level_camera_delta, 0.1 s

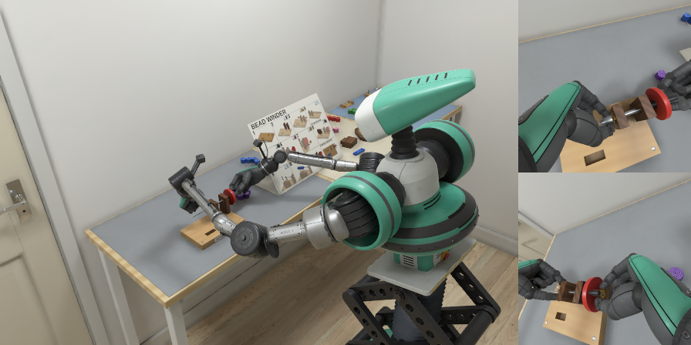R -154 893 1422, -54 43 -73, -66 32 68, 5, tips 14 32 124, 16 60 125, 7 44 70, -10 40 62, -21 40 56. L -239 895 1338, 56 81 14, 65 -34 -68, 3, tips 16 -34 124, 16 -58 126, 7 -45 63, -10 -43 55, -22 -42 51. Base. Camera 1773, -3 50 87, 100 6 0

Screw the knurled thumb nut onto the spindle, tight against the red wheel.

R500501499497500497501t500499500i500502500m500500501r500500502l500500501 L500500500500500500497t502479492i504522491m500500500r500500500l500500500 B500500500
